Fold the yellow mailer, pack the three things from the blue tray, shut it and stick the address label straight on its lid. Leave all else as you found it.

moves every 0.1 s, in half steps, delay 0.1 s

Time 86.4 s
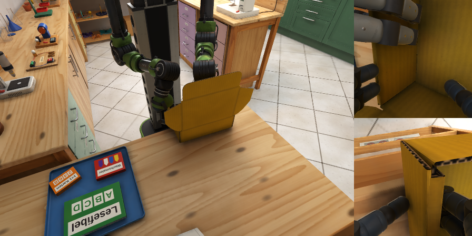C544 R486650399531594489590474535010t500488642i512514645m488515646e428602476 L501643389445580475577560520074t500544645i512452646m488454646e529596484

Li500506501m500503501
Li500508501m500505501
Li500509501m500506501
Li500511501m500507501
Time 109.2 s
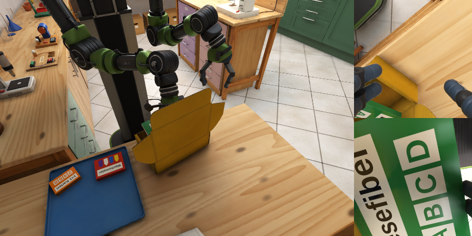C544 R485627375491598515465482592122t500422643i512559646m488563646e409577425 L532609413493599484594501465070t500544645i512457647m488457647e472586493

R497502501 Lt500496500i500504500m500504500
R499520502500498500500 Lt500488500i500512500m500512500
R500542500502496501500 L493502497500504500500t500488500
R503554497 L471516472494518504500t500488500i500512500m500512500
R506552492 L444534443488536508500t500495500i500504500m500504500
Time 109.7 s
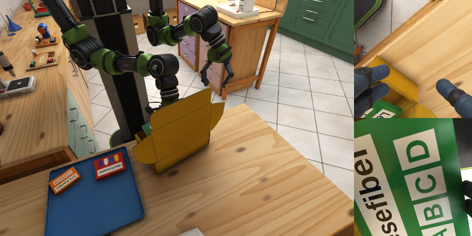C544 R485633375490598516464482592122t500422643i512559646m488563646e409577425 L531610412492598484593501463046t500532645i512469647m488469647e472586493

R506546492501498498500 L423548419483552510500t500496499i500504499m500504499
R503540493 L412554410479558513500t500497500i500504499m500504499
R502538496 L409556407479560513500t500495500i500506500m500506500
R499540497 L411560408479558513500
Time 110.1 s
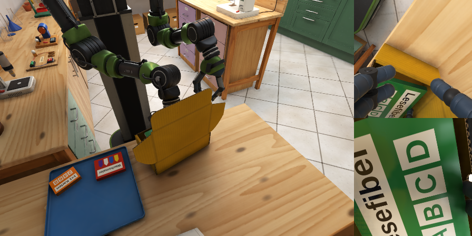C544 R486640373490598516463481591122t500422643i512559646m488563646e411576424 L518618398481596479578502438036t500527645i512474646m488474646e473587493

R497540501496500498500 L418568417482548512500t500497500i500503500m500503500
R497542501494500498500 L428578430487534510500t500491498i500507498m500507498
R497542503495500496500 L439588444491520505500t500499500i500501500m500501500
R497538503495500496500 L447594456
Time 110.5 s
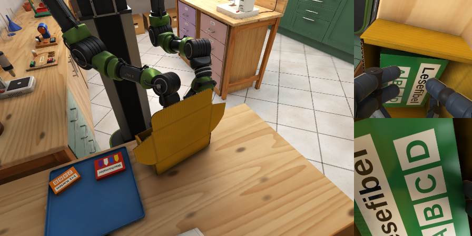C544 R486647373491599514463483591122t500422643i512559646m488563646e411577424 L506630386471593478562501422024t500520644i512480646m488480646e474587490

R497526503 L461588470m500497501
L473576482
Rt500529508i500472500m500470501 L487562490i500499500m500499500
L493552497
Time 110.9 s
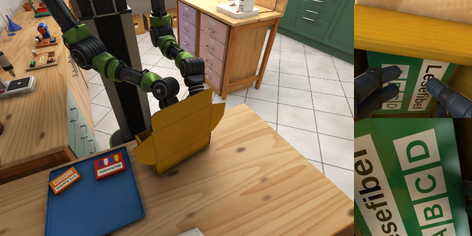C544 R486651373492599513463485592122t500422643i512559646m488563646e410577424 L501643382470593477561500421029t500523645i512478647m488477647e475587489

L496534498
R499500502 L497518501
hold
hold
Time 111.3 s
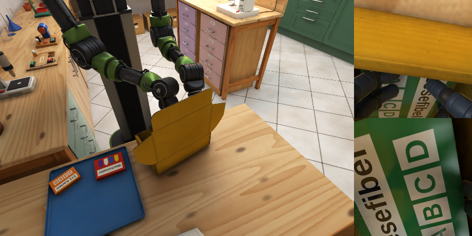C544 R486651374492599512463486592122t500421643i512558647m488562647e410577425 L501646381470593477561500421029t500523645i512478645m488477647e475587488

Li500499502
hold
Rt500514505i500486501m500486502 L498512504
Rt500499500i500500499m500499500 L498516504i500499503
R500492500t500499499i500501500m500501500 L498518504
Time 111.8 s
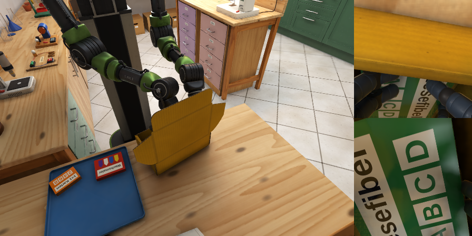C544 R486651374492599512463486592123t500421643i512559647m488563647e410577425 L501647381470593477561500421029t500523645i512477646m488477647e475587488

R500482500i500501500m500501500 L497518501
R497468501 L497508501
R497448501t500498499 Li500501500
R497426501i500501500
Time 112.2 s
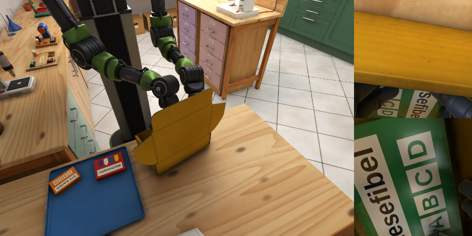C544 R486647374492599513463485592123t500421642i512559647m488564647e410577425 L501648381470593477561500421030t500523645i512476647m488477647e475587488

R497404503 L497508501i500501500
R484398497499500502500 Li500501500
R462406488497500503500t500499500
R432430471492500503500i500507500m500507500
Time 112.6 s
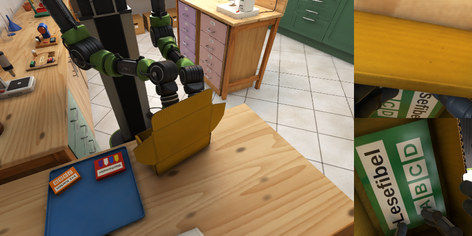C544 R484632373492599512463486592125t500420642i512559647m488564647e407578426 L501648381470593477561500421030t500523645i512476646m488477647e475587488

R402460454490498502500t500502502i500513500m500508500 Li500502501
R379484442488498503500t500504502 L503484503
R367498435485498504500t500505503 L511446509
R363502433482498506500t500506502i500501500 L521410518500498500500i500502500
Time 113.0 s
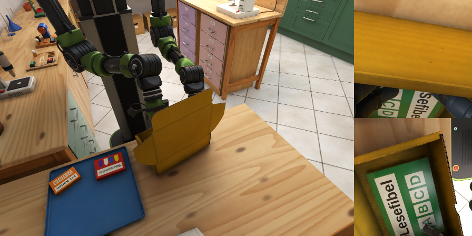C544 R468627364491599506462491592126t500423644i512572647m488572646e397582428 L502647382470593477561500421029t500523645i512477647m488477647e475587488

R363504433482498506500 L529386528501494498500i500501500
R362506437483498504500 L541392548504484495500i500500499
R361514438485498504500 L552410568509470493500i500499500
R363532450 L562430583512458492500
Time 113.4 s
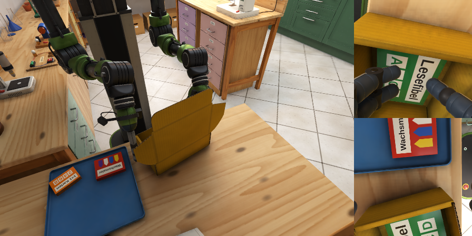C544 R446628353489599497462498592126t500427645i512572647m488572647e386585433 L508630388473594477567500425029t500523645i512478647m488477647e474587492

R369554466497500501500 L569440593515452491500
R395558481502500501500 L572446596515450491500
R433542493 L573446599515448489500
L573448599515448489500
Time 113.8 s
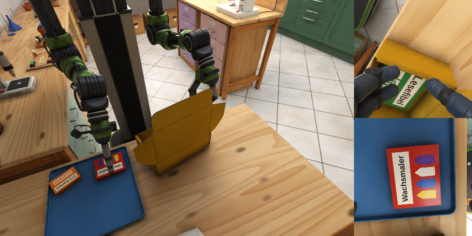C544 R428636349488599497461498592126t500427645i512572647m488572647e379586438 L519621402484596478584502446029t500523645i512477647m488477647e470586497

R490508502500500500500 L573448599515448489500
R497502501 L561456582515456491500
L538472553
L517486527506486496500
